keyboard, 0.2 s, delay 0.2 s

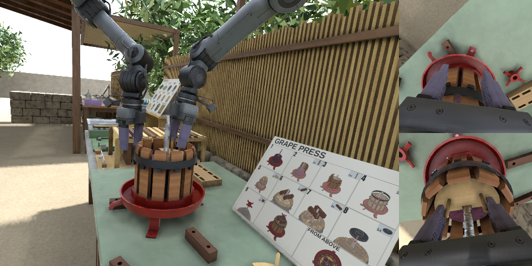R -60 161 715, -17 98 -9, 47 0 -88, 73. L -215 194 749, 0 100 0, 38 0 93, 60. Base. Camera 396, 2 18 98, 100 -9 0

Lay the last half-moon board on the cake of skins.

R> z15
